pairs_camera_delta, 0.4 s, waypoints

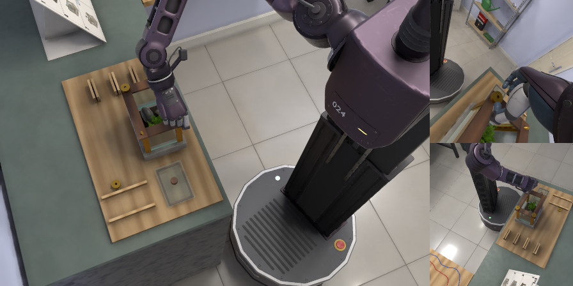R -93 -61 1156, -2 42 91, 47 80 -36, 21, tips 13 15 90, 14 61 91, 5 36 62, -8 34 55, -18 33 50. Base. Camera 2066, 2 -42 -91

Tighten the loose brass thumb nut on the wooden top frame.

position x=+0 y=+1 z=+2 rotation rx=+0.6 ry=-6.6 rz=-14.9 grip=-1 thumb thumb_x=+1 thumb_y=+2 thumb_z=+0 index index_x=+0 index_y=+1 index_z=+0 middle middle_x=+0 middle_y=+0 middle_z=+1 ring ring_x=+0 ring_y=+0 ring_z=+1 little little_x=+0 little_y=+0 little_z=+1 | base forward=+0 left=+0 turn_left=+0.0
